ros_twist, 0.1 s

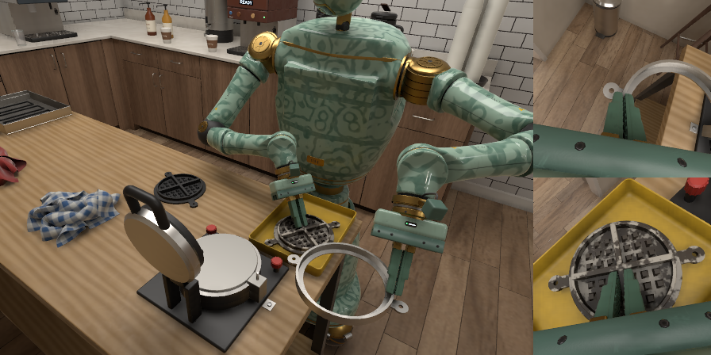R 394 76 31, 37 54 -76, 82 -57 0, 7. L 597 344 157, 63 12 -77, 20 -98 1, 2. Base. Camera 1044 348 604, -73 -43 -53, -53 85 4

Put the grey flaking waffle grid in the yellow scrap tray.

right_twist: {linear: {x: 0.008, y: 0.001, z: -0.010}, angular: {x: -0.04, y: 0.02, z: 0.00}}
right_gripper: {position: 0.018}
left_twist: {linear: {x: 0.000, y: 0.000, z: 0.000}, angular: {x: 0.00, y: 0.00, z: 0.00}}
left_gripper: {position: 0.000}
cmd_vel: {linear: {x: 0.000, y: 0.000}, angular: {z: 0.00}}
